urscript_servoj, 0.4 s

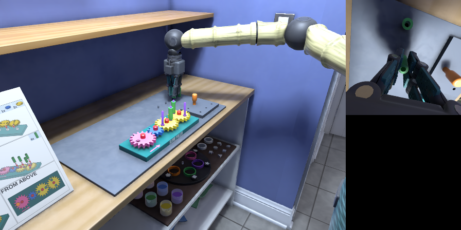R joints 103 44 71 74 102 83 -68, 904 -369 63, 1 0 -100, -99 -10 -1, 12. Torso joints 565. Base. Camera 215 474 491, 57 -69 -45, -77 -64 0
servoj([1.8056, 0.7653, 1.2333, 1.2880, 1.7752, 1.4469, -1.1892])
rq_move(228)
set_torso([0.565])
set_base([0.000, 0.000, 0.0000])

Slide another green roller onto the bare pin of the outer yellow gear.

servoj([1.8629, 0.8256, 1.2533, 1.5197, 1.7738, 1.4813, -1.4629])
rq_move(254)
set_base([0.000, 0.000, 0.0004])
